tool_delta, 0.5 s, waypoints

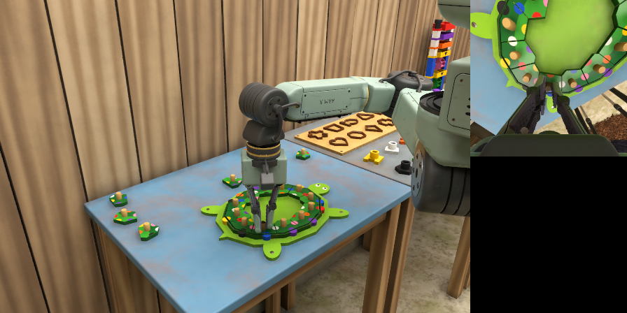R 44 456 692, 0 100 0, 100 0 2, 10. Base. Camera 497, -1 41 91, 100 3 0

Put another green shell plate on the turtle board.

R500500501500500500513 B500500500
